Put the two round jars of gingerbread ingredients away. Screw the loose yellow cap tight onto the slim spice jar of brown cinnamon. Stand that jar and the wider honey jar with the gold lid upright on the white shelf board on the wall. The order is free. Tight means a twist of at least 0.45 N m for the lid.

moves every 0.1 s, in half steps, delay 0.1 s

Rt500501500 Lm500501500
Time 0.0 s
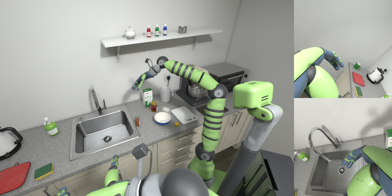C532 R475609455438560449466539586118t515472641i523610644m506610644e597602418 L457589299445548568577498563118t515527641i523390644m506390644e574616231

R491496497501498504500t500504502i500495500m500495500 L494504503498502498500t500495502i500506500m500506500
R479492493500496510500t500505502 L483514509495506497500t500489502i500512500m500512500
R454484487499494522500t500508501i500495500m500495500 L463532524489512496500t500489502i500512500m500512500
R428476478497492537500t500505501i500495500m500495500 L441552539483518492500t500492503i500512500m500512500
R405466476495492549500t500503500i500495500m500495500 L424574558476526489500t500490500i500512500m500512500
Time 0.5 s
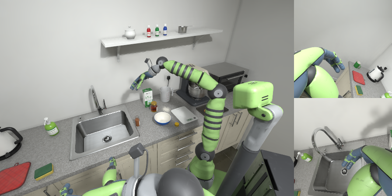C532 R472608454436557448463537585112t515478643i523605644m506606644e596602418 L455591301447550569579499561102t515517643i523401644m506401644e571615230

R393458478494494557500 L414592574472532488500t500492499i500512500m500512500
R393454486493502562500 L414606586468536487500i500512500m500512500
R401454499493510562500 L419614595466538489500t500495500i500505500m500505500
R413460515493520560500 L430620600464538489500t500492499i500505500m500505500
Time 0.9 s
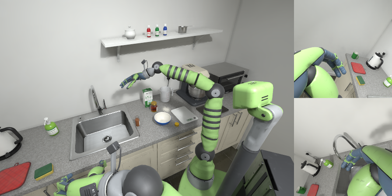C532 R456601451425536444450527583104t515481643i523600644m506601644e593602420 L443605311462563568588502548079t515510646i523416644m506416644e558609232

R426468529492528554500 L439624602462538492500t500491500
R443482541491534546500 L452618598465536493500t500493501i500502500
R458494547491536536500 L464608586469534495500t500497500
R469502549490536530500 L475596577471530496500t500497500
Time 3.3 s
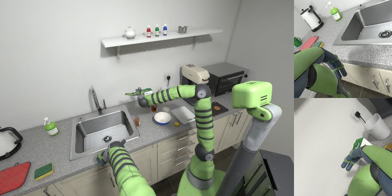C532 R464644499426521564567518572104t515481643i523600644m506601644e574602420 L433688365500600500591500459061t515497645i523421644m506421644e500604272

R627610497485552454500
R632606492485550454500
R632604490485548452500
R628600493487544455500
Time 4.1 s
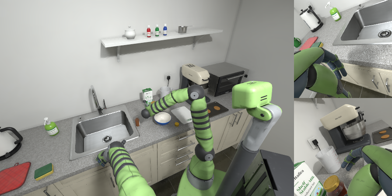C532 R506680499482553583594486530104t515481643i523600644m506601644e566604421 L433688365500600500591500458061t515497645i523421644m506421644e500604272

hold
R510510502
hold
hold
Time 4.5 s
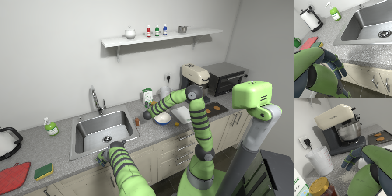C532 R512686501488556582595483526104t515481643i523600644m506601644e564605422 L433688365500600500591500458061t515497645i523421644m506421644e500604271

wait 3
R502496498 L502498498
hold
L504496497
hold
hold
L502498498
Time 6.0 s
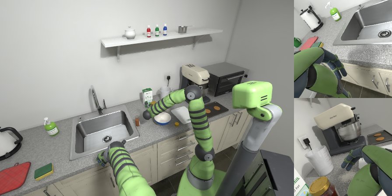C532 R511687503489556582595483525104t515481643i523600644m506601644e563605422 L434688364500600500591500458061t515497645i523421644m506421644e500604271

R484542571500510500500
R487544573500510500500t500502500i500497500m500497500
R492542566t500504500i500495500m500495500
R494538557t500503501i500495500m500495500
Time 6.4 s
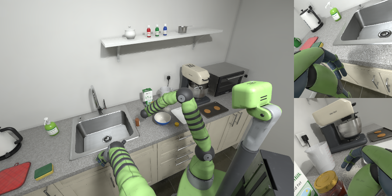C532 R509693514494556583597482519101t515483643i523599644m506599644e552609424 L434688364500600500591500458061t515497645i523421644m506421644e500604271

R499528545t499503502i500495500m500495500
R501520530t500503499i500495500m500495500
R500510516t500501501i500495500m500495500
Rt500504499i500495500m500495500
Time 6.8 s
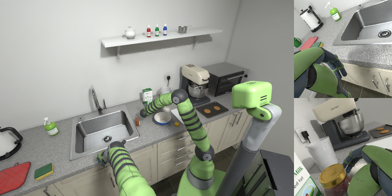C532 R508698521495556583597482518090t515487644i523592644m506592644e545613427 L434688364500600500591500458061t515497645i523421644m506421644e500604271

R500500502i500495500m500495500
Rt500506498i500495500m500495500
Rt500505499i500495500m500495500
Rt500499500i500495500m500495500
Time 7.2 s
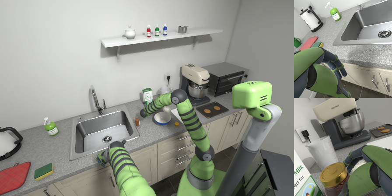C532 R508699522494556583597482519082t515489643i523586644m506586644e545614427 L434688364500600500591500458061t515497645i523421644m506421644e500604271

Rt500498500i501500500m500495500
Rm500495500
Ri500501500m500495500
Rt500514504i499490499m500496499
Rt501529506i498480497m500491497
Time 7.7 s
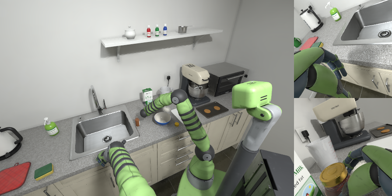C532 R508699522494556583597482518081t515487643i524585644m506581644e545614427 L434688364500600500591500458061t515497645i523421644m506421644e500604271

Rt501541506i498474494m500487496
Rm500486496
Ri497473494m500484496
hold
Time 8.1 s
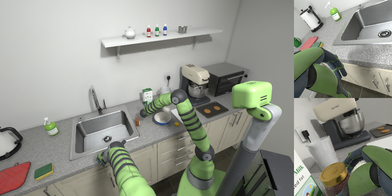C532 R508699522495556583597482518069t514498647i524582644m506581644e544614427 L434688364500600500591500458061t515497645i523421644m506421644e500604271

hold
R502496500 L502496500
R502490500e498490500 L502490500e503490506
R502478500e498480500 L502478500e503478506
R502464498t503531503e498466500 L502466498e501464504
R502450498e500454500 L501454496e498454502
R501436496e504444497 L501442496e498448500
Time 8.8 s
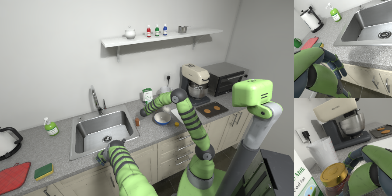C532 R508697522494556583597482518068t513498647i523582644m505581644e544611427 L434685365500600500591500458061t515497645i523421644m506421644e501601272

R501426496e508440497 L502432498e500444500
R501424496e508438497 L502430498e500444500
R502430498e504440499 L502436498e500444502
R502436498e500442500 L502440498e498444502
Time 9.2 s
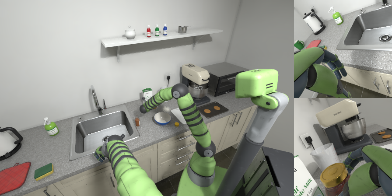C532 R508687522494556583597483519067t513499648i523582644m505580644e546602427 L434676364500600500591500458061t515497645i523421644m506421644e501593271

R502440498e498444500 L502442498e498444502
R502442498e498444500 L502444498e498444502
R501440496t504529502m500485496e498444500 L502442498e498444502
R501438496e500444500 L502440498e498444502
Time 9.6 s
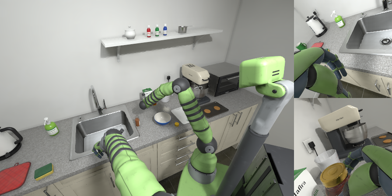C532 R508677522494556583597483519067t513499648i523582644m505580644e546593427 L434666364500600500591500458061t515497645i523421644m506421644e501584271

R501438496e500444498 L502442498e498444502
R502440498e498444500 L502444498e496446503
R502440498e498444500 L502444498e496444503
R502440498t503530503m501486497e498444500 L502442498e496444503
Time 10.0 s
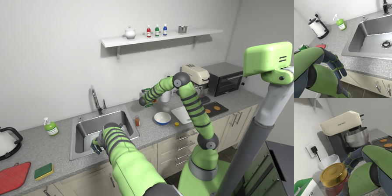C532 R508668522494556583597483519069t514497647i523581644m505580644e546584427 L434657365500600500591500458061t515497645i523421644m506421644e501575271

R502438498e500442500 L502440498e498444502
R501438496e500444498 L502440498e498444502
R501442496e498444498 L502444498e498444502
R501440496e498444498 L502444498e498444502
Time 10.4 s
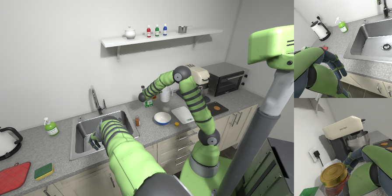C532 R508659522494556583597483519069t514497647i523581644m505580644e546575427 L434648365500600500591500458061t515497645i523421644m506421644e501565271

R502440498t502529502e498444500 L502444498e498444502
R502440498e498444500 L502444498e496444503
R502438498e498444500 L502442498e498444502
R502438498e498444500 L501442496e498444502
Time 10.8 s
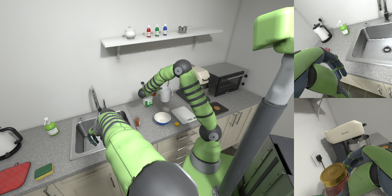C532 R508650522494556583597483519071t514495646i523582644m505580644e546566427 L434639365500600500591500458061t515497645i523421644m506421644e501556271

R501442496t503530504i498475495m500487497e496446501 L501446496e496444503
R501452496e492448501 L501454496e494444503
R501464496e490462501 L502466498e495458505
Re492478501 L502480498e497474505
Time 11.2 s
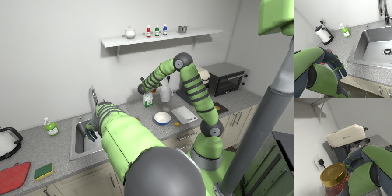C532 R508642522494556583597483518071t514495646i523582644m505580645e545557427 L434631364500600500591500458061t515497645i523421644m506421644e501547271

Le496490503
hold
hold
hold
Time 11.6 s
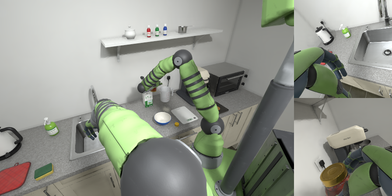C532 R508640522494556583597483518071t514496646i523582645m505580645e544554427 L434629365500600500591500458061t515497645i523421644m506421644e500544272

R510480497500498500500 L515502508500502500500
R520462497500494500500 L532510524500506500500
R540432498500490500500 L562522549500514500500
R557406500500484502500 L587532570500522502500
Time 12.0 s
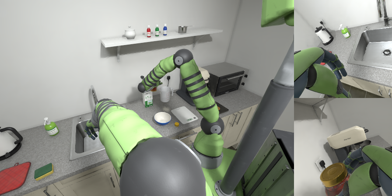C532 R509638522494556582596482520071t514496646i523582645m505580645e547553427 L435629366500600500590500457061t515497645i523421644m506421644e500544272

R569386500500480502500 L610542589500528502500
R575374499500478502500 L622548599500532500500
R577368499502478500500t503528504i497474494 L629550604500532500500
R579366500502478500500 L629552606500532500500
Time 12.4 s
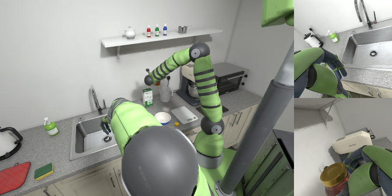C532 R518622522485556581594483529071t514496646i523582645m505580645e568546425 L450635379500600500584500445061t515497645i523421644m506421644e500544279

R579366500502478500500 L629552606502534500500
R579366500502478500500 L631552606502534500500
R579366498502478500500 L631552604502534500500
R579364498502478500500 L631552606502532500500
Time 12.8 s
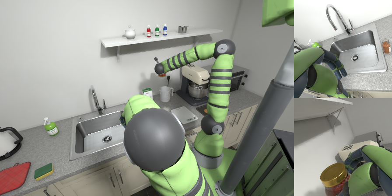C532 R530602523475556579590483540069t514497647i522582645m505580645e598545423 L470644396500600500572500431061t515497645i523421644m506421644e499546292

R579364498500480500500 L629552604500532500500
R579364498500480500500e625544485 L629552606500532500500e504534609
R579364498500480500500e609546488 L629552604502534500500
R579364498502482500500e596544490 L631552606502534500500
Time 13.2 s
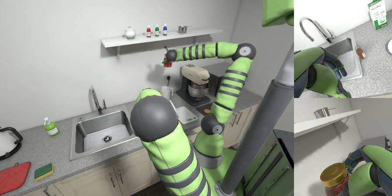C532 R541581523466557575585483551069t514497647i522582645m505580645e621550420 L491653414499600499559500419061t515497645i523421644m506421644e499550309

R577364501502482502500 L631552604502534500500
R577364503502484502500 L631552606502532500500
R574364505502482502500 L629552604502532500500
R570362510502484500500 L629552604502532500500
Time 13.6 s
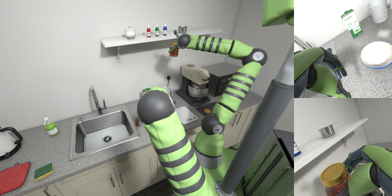C532 R553560523459556571579483559069t514497647i522582645m505580645e635557419 L512661431499600499543500410061t515497645i523421644m506421644e502557327

R563362519504484499500e512514510 L629554604502532500500
R557362530504484501500 L627556604502530500500
R546368540504484501500t502527502 L620560599502526500500
R539376547504486501500 L613562592502520500500
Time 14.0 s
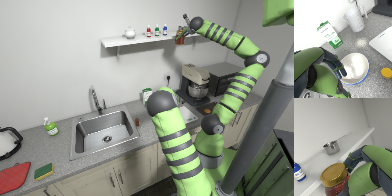C532 R563539526452556568573483566069t514497647i522582645m505580645e638559419 L532670448499600499526500404061t515497645i523421644m506421644e508568344

R528400540506490501500 L601566582
R519424530506492501500t502528503i499475494 L588566572502506500500
R510454515 L569558554e547574560
L548542537e533556542
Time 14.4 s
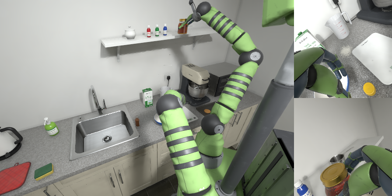C532 R568522534448555565569482570072t514494645i523582645m505580645e632557423 L549681463500600499518500402061t515497645i523421644m506421644e518581359

L527524520e518536526
Le512518512
L506502501
hold
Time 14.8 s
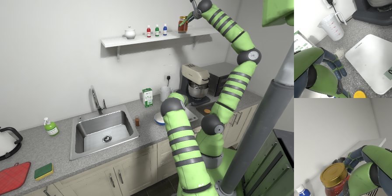C532 R568519535447554565568481571072t513494645i523582645m505580645e630556424 L555686468499600500517500402061t515497645i523421644m506421644e522588364

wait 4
R503496493
hold
Rt504529504i497475494m501488497
R501494494
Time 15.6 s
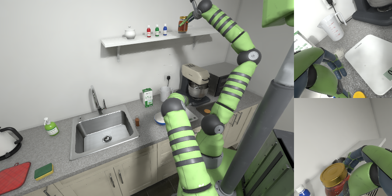C532 R568519535447554565568481571072t513494645i523582645m505580645e630557424 L556687468500600500517500402061t515497645i523421644m506421644e522588364

hold
L499498496
hold
R498496500 L499504496t500498500i500501500
R494496511 L499516494t500492502i500505500m500503500
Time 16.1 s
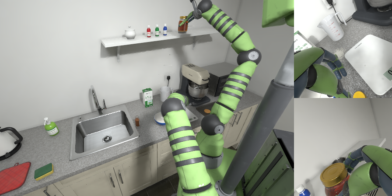C532 R568519535447554565568481571072t514494645i523582645m505580645e630556424 L555687468500600500517500402061t515497645i523421644m506421644e522588364

R485500533 L501538492500502498500t500497501i500502500m500501500
R472502559 L500564488t500501500m500501500
R462504581 L498578486
R453504594 L498574488
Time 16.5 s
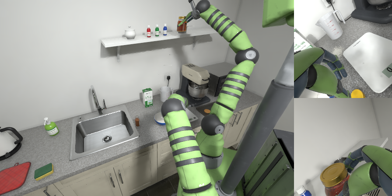C532 R566520539447554565568481571072t514494645i523582645m505580645e627555425 L555692467500600500517500401055t515493646i523423644m506422644e522590365

R457502589502500500500 L499560490
R466500570 L501540494
R477498552 L501526496
R484500539 L501518496
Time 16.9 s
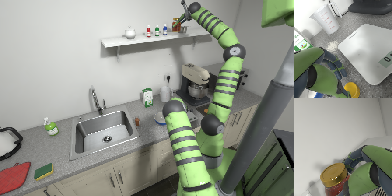C532 R559522555447555565567481571072t514494645i523582645m505580645e612551430 L555702466501600500517500401058t515495646i523423644m506422644e524594367

R485502537502500500500e443488509 L501516496i500501500m500501500
R488510528e458490502 L500516498t500496500i500505500m500505500
R491520520 L502516498
R497526509 Lt500496500i500505500m500505500
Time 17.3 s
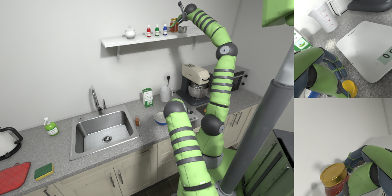C532 R556523562446554565567481572072t514494645i523582645m505580645e603549432 L555706466500600500517500401055t515495646i523425644m506424644e525595368

R500528500 Lt500495500i500505500m500505500
R503520495 L501500496t500495500i500505500m500505500
R503512493 Lt499495500i500505500m500505500
R503504491 Lt499500500i500501500m500505500
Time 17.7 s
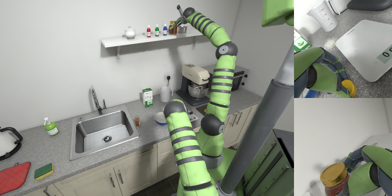C532 R555528564447554565567481571072t514494645i523582645m505580645e603549431 L555707466500600500517500401041t516487646i523431644m506431643e526596368

Lm500505500
R503500493 Lt501489501i499507498m500502499
Lt502472500i498516495m500505497
Lt502467500i498517495m500507497
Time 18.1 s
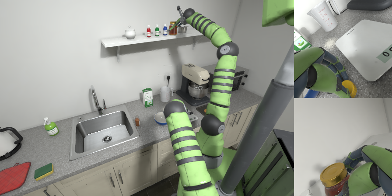C532 R555529563447554565567480571072t515494645i523582645m506580645e604549430 L555707466500600500517500401038t515487646i523433644m506435644e526596368

Li498518494m500509497
Lt502467499i497521493m500511496
Lt503463498i497524491m500513495
Rt501529504m500488498 Lt504460497i497525491
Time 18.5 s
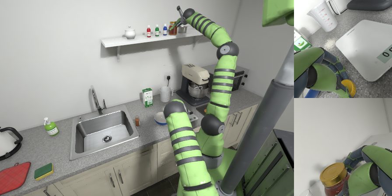C532 R555529563447554565567480571072t515494645i523582645m506580645e604549431 L555707466500600500517500401034t514482647i523433644m506433644e526596368

hold
Li496525490m500514494
hold
R501500496t500519503i499484497m500492498 L500498498
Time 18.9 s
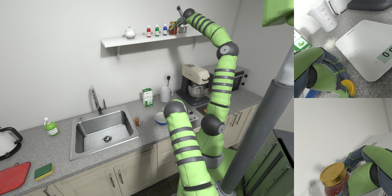C532 R555529563447554565567480571072t515494645i523582645m506580645e604549431 L555707466500600500517500401033t514482647i524433644m506433644e526596368

Rt500504501i500496500m500498500 L500486498
R501498494t500499502i500501500m500501500 L500466498
Rt500499500i499501500m500501500 L502434498
Rt500502500i499502500m500502500 L499404496
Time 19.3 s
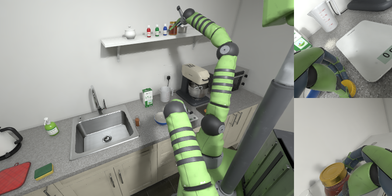C532 R555529563447554565567480571074t515493646i524583645m506581645e604549431 L555705466500600500517500401033t514481647i523433643m506433644e525595368

R499496494t500497498i500502500m500503500 L495382493500498500500e473448468
Rt500495499i500509499m500509499 L486374488500492500500t506461497i497525491e472444462
Rt501490499i500514499m500514499 L468378476500482500500e473436456
R503498493t500486497i500510499 L446390462500470500500
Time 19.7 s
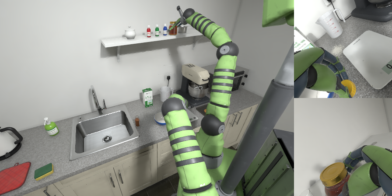C532 R555529563447554565567481571082t515490644i523588645m506586645e604549431 L554689465500600500518500402033t514481647i523433643m506433644e522587363

R510496486t500490498i500503500 L421406445500458500500
R518492475t499497499i500499500m500501499 L403424434500448500500
R532486457t500502500 L390440426498440500500
R539486437t500506502i500497500m501497500 L383454421498436500500
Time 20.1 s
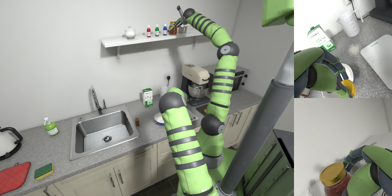C532 R555528562447554565567481571103t515479643i523597644m506597644e605549430 L544673459501600501537500407033t515481648i523433644m506433644e519574354

R535494410500502502500t500516501i500491500m501491500 L381460419498436502500
R519508386501502504500t500516501i500489500m500488500e608526464 L378464417498434502500
R496526365501504504500i500489500m500489500e607528456 L378464417500434502500
R472546357501506506500t500500499i500495500m500495500e596528453 L376466417500432500500
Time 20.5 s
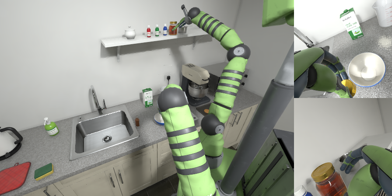C532 R561528551447554565568481571079t515494645i523588644m506588644e620552426 L525666446501600500567500425033t515481648i523433644m506433644e517565344

R457572359501508506500t500498497i500497500m500498500 L376466417500432500500
R446594369501508506500t500505499m500499500 L376470417498428500500e477480465
R440614382499506506500t501500500i500495499m500497499 L379472419498424500500e478488475
R433628393499506508500t500497499i500499500m500499500 L385476424498418502500e482496485
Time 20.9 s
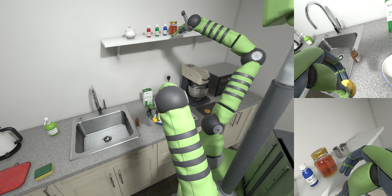C532 R555537530448551568572483568074t515494644i523583644m506583644e633556419 L505661434501600501590500456033t515481648i523433644m506433644e514559337

R431640403497506509500t500500499i500501500 L392480429498416502500
R430646411497508507500t500501499 L401486434498414502500
R429648418497508507500t500503500m500501500e484490500 L410490439498414500500
R426648422499506506500t500504501i500498500m500499500e469482509 L419494445498414500500
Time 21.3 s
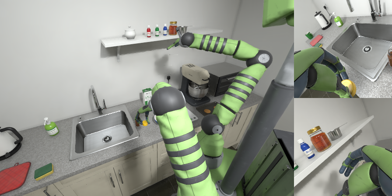C532 R545558514448548570575486565072t515495644i523582644m506582644e637557415 L487658422500600501600500500033t515481648i523433644m506433644e511559334

R422646425499504506500t500516504i499489499m500495499e452476515 L426498450498416500500
R421646429499504506500t500502500i500501500m500501500e432468518 L433502456498416500500
R417644432499504506500i500504500m500502500 L437504457500416500500
R415644432499504506500 L441504458500414500500
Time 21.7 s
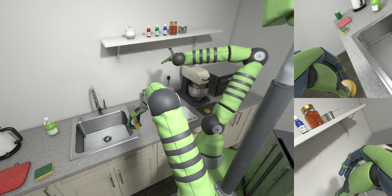C532 R532582503449546572577489562057t515506647i523576643m506579643e631554417 L474658414500600500589500545033t515481648i523433644m506433644e508562338

R411640432499502506500 L443506460498414502500
R409638433499502506500 L443506460498414500500
R409636431499500506500 L445506460498416500500
R410636427499500506500 L445506460500416500500
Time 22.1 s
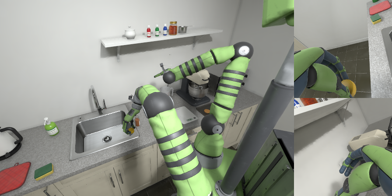C532 R518605492448545573579492561067t515500645i523582644m506582644e611546420 L465659408500600500558500581033t515481648i523433644m506433644e504568342

R413636422499500506500 L443506460500416500500
R417636419499500508500 L444506462500416500500
R422638415 L446506462500418500500e473542522
R430638411499498506500e289526467 L452506465498426500500t503461496i497524491m500513495e490538528
